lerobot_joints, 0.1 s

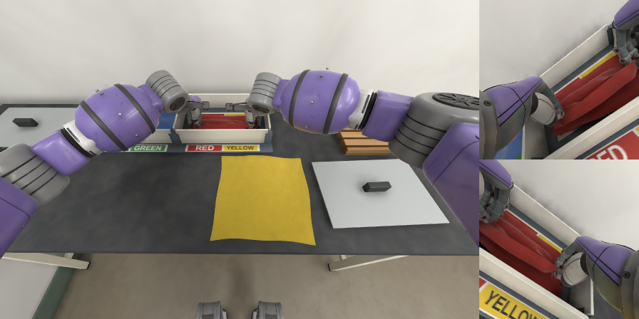R joints 102 23 -91 82 41 -63 69, 628 -38 29, 0 0 -100, 100 4 0, 0, tips 16 46 121, 24 58 125, 5 58 124, -12 54 122. L joints 85 34 -63 85 36 -66 46, 636 144 29, 0 1 -100, -100 4 0, 0, tips 17 -47 121, 17 -59 125, 4 -53 124, -13 -53 121. Torso joints 400. Base. Head 0 54. Camera 169 0 470, 58 0 -81, 0 -100 0
{"right_j1.pos": 102.2, "right_j2.pos": 23.1, "right_j3.pos": -90.8, "right_j4.pos": 81.8, "right_j5.pos": 41.4, "right_j6.pos": -63.3, "right_j7.pos": 68.7, "right_grip.pos": 0, "right_thumb_x.pos": 16.2, "right_thumb_y.pos": 46.5, "right_thumb_z.pos": 121.0, "right_index_x.pos": 23.5, "right_index_y.pos": 58.2, "right_index_z.pos": 124.9, "right_middle_x.pos": 4.9, "right_middle_y.pos": 57.6, "right_middle_z.pos": 124.2, "right_ring_x.pos": -12.4, "right_ring_y.pos": 54.1, "right_ring_z.pos": 121.7, "left_j1.pos": 84.6, "left_j2.pos": 33.8, "left_j3.pos": -63.0, "left_j4.pos": 85.4, "left_j5.pos": 35.5, "left_j6.pos": -66.4, "left_j7.pos": 46.4, "left_grip.pos": 0, "left_thumb_x.pos": 17.0, "left_thumb_y.pos": -47.5, "left_thumb_z.pos": 121.3, "left_index_x.pos": 17.2, "left_index_y.pos": -58.7, "left_index_z.pos": 124.7, "left_middle_x.pos": 4.4, "left_middle_y.pos": -53.5, "left_middle_z.pos": 123.6, "left_ring_x.pos": -12.6, "left_ring_y.pos": -52.9, "left_ring_z.pos": 121.1, "t1.pos": 400.1, "forward.pos": 0.0, "left.pos": 0.0, "turn_left.pos": 0.0, "pan.pos": 0.1, "tilt.pos": 54.4}

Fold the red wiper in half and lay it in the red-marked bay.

{"right_j1.pos": 102.2, "right_j2.pos": 23.1, "right_j3.pos": -90.8, "right_j4.pos": 81.8, "right_j5.pos": 41.4, "right_j6.pos": -63.3, "right_j7.pos": 68.7, "right_grip.pos": 0, "right_thumb_x.pos": 17.2, "right_thumb_y.pos": 55.5, "right_thumb_z.pos": 117.0, "right_index_x.pos": 20.5, "right_index_y.pos": 49.2, "right_index_z.pos": 121.9, "right_middle_x.pos": 3.9, "right_middle_y.pos": 54.6, "right_middle_z.pos": 123.2, "right_ring_x.pos": -12.4, "right_ring_y.pos": 58.2, "right_ring_z.pos": 121.7, "left_j1.pos": 84.6, "left_j2.pos": 33.8, "left_j3.pos": -63.0, "left_j4.pos": 85.4, "left_j5.pos": 35.5, "left_j6.pos": -66.4, "left_j7.pos": 46.4, "left_grip.pos": 0, "left_thumb_x.pos": 17.0, "left_thumb_y.pos": -56.5, "left_thumb_z.pos": 116.3, "left_index_x.pos": 19.2, "left_index_y.pos": -46.7, "left_index_z.pos": 120.7, "left_middle_x.pos": 4.4, "left_middle_y.pos": -52.5, "left_middle_z.pos": 122.6, "left_ring_x.pos": -12.6, "left_ring_y.pos": -56.9, "left_ring_z.pos": 122.1, "t1.pos": 400.1, "forward.pos": 0.0, "left.pos": 0.2, "turn_left.pos": 0.0, "pan.pos": 0.0, "tilt.pos": 54.4}
